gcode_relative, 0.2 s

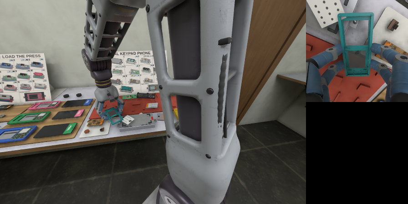R 743 29 38, 0 1 -100, 6 100 1, 48, tips 18 -32 146, 18 32 146, -18 32 146, -18 -32 146. Base. Head -41 34. Camera 313 132 368, 63 -54 -56, -66 -76 0

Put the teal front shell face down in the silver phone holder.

G91 G1 X0.5 Y-1.1 Z-3.5 A0.0 B0.0 C-0.7 S32.3
M100 (thumb) 0.0 0.3 -1.0
M100 (index) 0.0 -1.2 -1.0
M100 (middle) 0.0 -1.3 -1.1
M100 (ring) 0.0 1.3 -1.0
